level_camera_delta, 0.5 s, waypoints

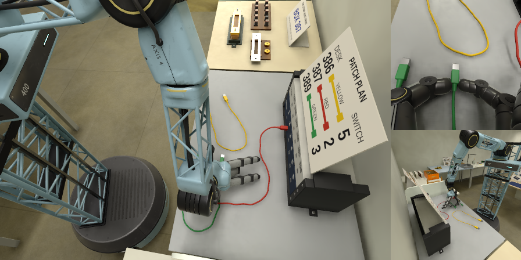R 24 765 349, 26 71 65, 96 -15 -23, 9, tips 0 -18 157, 30 121 160, 0 14 161, -30 125 157. Camera 1625, -8 83 55, 100 9 0

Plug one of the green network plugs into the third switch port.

R504488502500503500491t500515492i500489508m500476485r500486511
